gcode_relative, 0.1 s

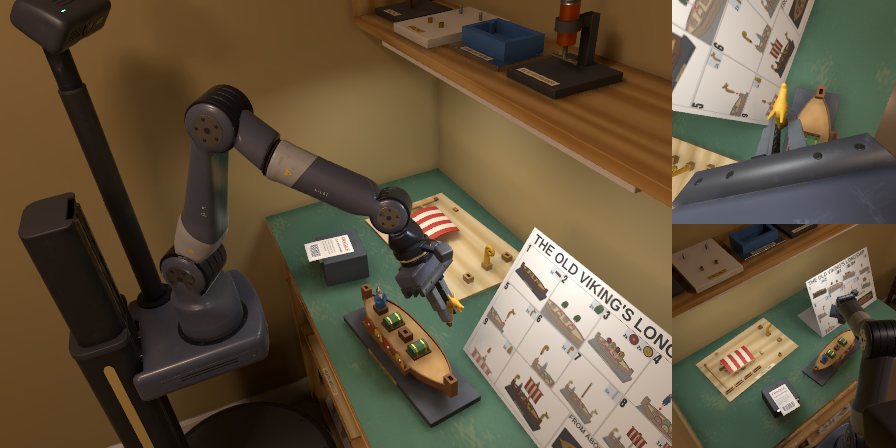R 476 -351 170, 28 -39 -88, -83 -56 -1, 13. Base. Camera 97 -1007 891, 23 80 -56, 93 -35 -12

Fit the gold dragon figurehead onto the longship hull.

G91 G1 X-13.1 Y-17.3 Z-1.1 A-0.4 B-0.2 C0.3 S0.3
